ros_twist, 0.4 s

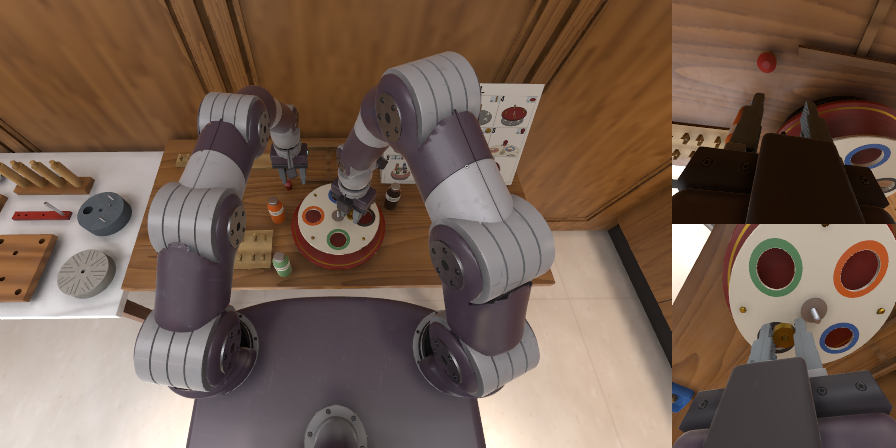R 404 -40 145, 1 0 -100, 57 82 0, 25. L 554 122 92, -2 0 -100, 0 -100 0, 45. Base. Head 0 62. Camera 8 0 840, 47 0 -88, 0 -100 0

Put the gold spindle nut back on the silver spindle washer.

right_twist: {linear: {x: 0.052, y: 0.076, z: 0.005}, angular: {x: -0.01, y: 0.00, z: 0.90}}
right_gripper: {position: 0.019}
left_twist: {linear: {x: 0.064, y: 0.068, z: -0.076}, angular: {x: 0.00, y: 0.00, z: 0.00}}
left_gripper: {position: 0.045}
cmd_vel: {linear: {x: 0.000, y: 0.000}, angular: {z: 0.000}}
head: {pan: 0.00, tilt: 0.00}
